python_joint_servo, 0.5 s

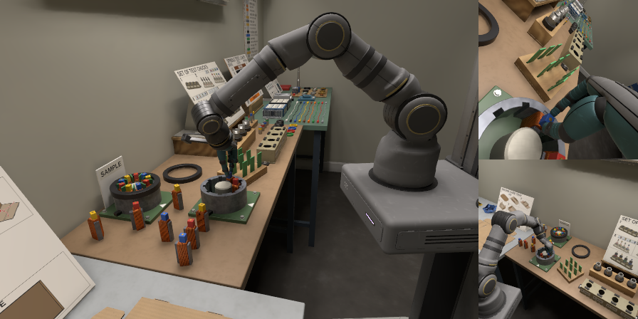R joints 7 43 5 85 -39 75 132, 489 -130 916, -2 -1 -100, -45 -89 2, 7, tips 13 25 104, 13 50 106, 6 38 53. Torso joints 575. Base. Camera 441 656 1274, 2 -92 -38, -100 0 -5
arm.servo_j([0.121, 0.747, 0.086, 1.484, -0.684, 1.304, 2.305])
arm.gripper.move(0.007)
arm.move_thumb(0.013, 0.025, 0.104)
arm.move_index(0.013, 0.050, 0.106)
arm.move_middle(0.006, 0.038, 0.053)
torso.move(0.575)
base.move(0.000, 0.000, 0.000)

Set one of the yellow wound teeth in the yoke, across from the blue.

arm.servo_j([-0.053, 0.712, 0.186, 1.433, -0.744, 1.371, 2.338])
arm.gripper.move(0.026)
arm.move_thumb(0.012, 0.013, 0.104)
arm.move_index(0.012, 0.065, 0.106)
arm.move_middle(0.006, 0.037, 0.059)
